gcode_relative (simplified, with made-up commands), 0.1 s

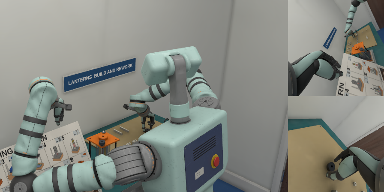R 521 -441 23, -1 0 -100, -7 -100 0, 22, tips 13 15 105, 13 64 105, 6 36 62. L 426 199 324, 10 -14 -99, -58 80 -17, 9, tips 13 -29 105, 18 -50 105, 4 -50 106. Base. Camera -573 1013 957, 57 -73 -39, -78 -63 5

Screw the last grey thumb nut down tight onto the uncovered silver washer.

T1 G91 G1 X-0.2 Y0.6 Z-2.4 A0.0 B0.0 C0.0 S22.6
T2 G91 G1 X0.0 Y0.0 Z0.0 A0.0 B0.0 C0.0 S8.4
